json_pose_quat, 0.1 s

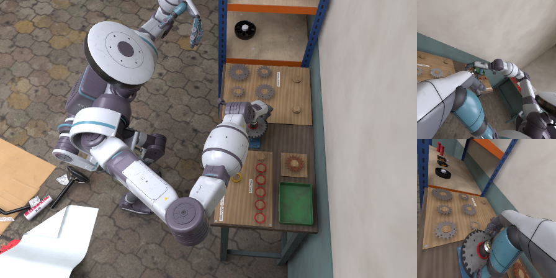R 639 33 925, 0 0 -100, 66 75 0, 90, tips 21 3 154, 33 113 154, 9 114 154. L 296 269 1151, -40 -86 -32, -92 35 20, 119, tips 21 14 152, 30 -130 154, 6 -130 154. Base. Camera 604 -827 2341, -9 47 -88, 99 14 -2
{"right": {"position": [0.639, 0.033, 0.925], "rotation": [0.001, -0.353, -0.936, -0.001], "gripper": 0.090, "thumb": [0.021, 0.003, 0.154], "index": [0.033, 0.113, 0.154], "middle": [0.009, 0.114, 0.154]}, "left": {"position": [0.296, 0.269, 1.151], "rotation": [0.523, 0.505, -0.635, 0.262], "gripper": 0.119, "thumb": [0.021, 0.014, 0.152], "index": [0.030, -0.130, 0.154], "middle": [0.006, -0.130, 0.154]}, "base": [0.000, 0.000, 0.000]}

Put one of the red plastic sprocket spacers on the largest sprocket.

{"right": {"position": [0.639, 0.033, 0.931], "gripper": 0.089, "thumb": [0.021, 0.002, 0.154], "index": [0.033, 0.112, 0.154], "middle": [0.009, 0.112, 0.154]}, "left": {"thumb": [0.021, 0.013, 0.152]}}
